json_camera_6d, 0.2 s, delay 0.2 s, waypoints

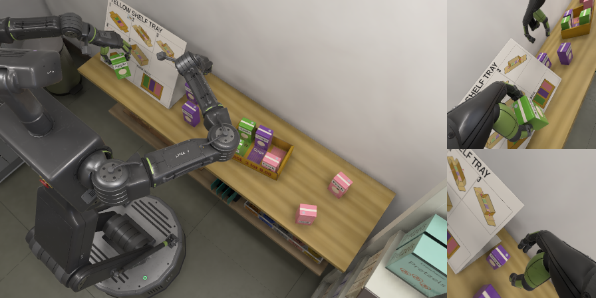R -102 -269 1425, -5 46 89, 35 -82 45, 54, tips 15 12 124, 24 82 126, 7 81 125, -10 40 66, -22 40 59. L -401 -343 1456, 1 47 88, -93 34 -17, 51, tips 15 -14 124, 24 -79 126, 6 -79 125, -10 -43 56, -22 -42 51. Base. Camera 2116, -1 -47 -88
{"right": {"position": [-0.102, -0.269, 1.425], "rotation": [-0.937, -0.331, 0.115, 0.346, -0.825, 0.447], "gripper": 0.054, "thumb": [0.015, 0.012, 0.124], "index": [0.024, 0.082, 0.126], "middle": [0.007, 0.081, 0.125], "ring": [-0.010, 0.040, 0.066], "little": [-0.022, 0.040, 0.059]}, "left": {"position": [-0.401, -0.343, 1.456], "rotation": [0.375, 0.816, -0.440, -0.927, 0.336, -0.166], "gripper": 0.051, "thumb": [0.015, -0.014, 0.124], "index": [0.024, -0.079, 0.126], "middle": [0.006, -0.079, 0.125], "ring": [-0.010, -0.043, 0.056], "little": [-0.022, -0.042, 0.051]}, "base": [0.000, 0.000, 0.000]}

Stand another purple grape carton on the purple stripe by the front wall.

{"right": {"position": [-0.127, -0.283, 1.482], "rotation": [-0.790, -0.536, 0.299, 0.613, -0.700, 0.366], "gripper": 0.054, "thumb": [0.015, 0.012, 0.124], "index": [0.024, 0.081, 0.126], "middle": [0.007, 0.081, 0.125], "ring": [-0.010, 0.040, 0.066], "little": [-0.022, 0.040, 0.059]}, "left": {"position": [-0.401, -0.343, 1.455], "rotation": [0.373, 0.817, -0.440, -0.928, 0.334, -0.166], "gripper": 0.037, "thumb": [0.015, -0.026, 0.122], "index": [0.023, -0.075, 0.125], "middle": [0.006, -0.071, 0.124], "ring": [-0.010, -0.043, 0.056], "little": [-0.021, -0.041, 0.051]}, "base": [0.000, 0.000, 0.000]}
